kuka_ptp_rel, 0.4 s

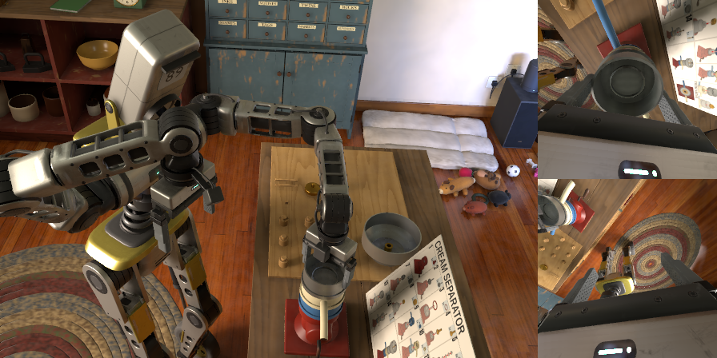R joints 158 36 -121 90 -39 105 -134, 354 -192 1330, 0 0 -100, 0 -100 0, 110. L joints 96 24 -96 80 -85 88 141, 509 102 1027, 0 0 -100, 100 -8 0, 106. Torso joints 467. Base. Camera 840 -676 2036, -41 63 -66, 82 57 4

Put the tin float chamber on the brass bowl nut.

L: PTP_REL {A1 -0.10, A2 -0.05, A3 -0.06, A4 -0.10, A5 -0.08, A6 -0.11, A7 -0.06}
L: GRIP(110.0)
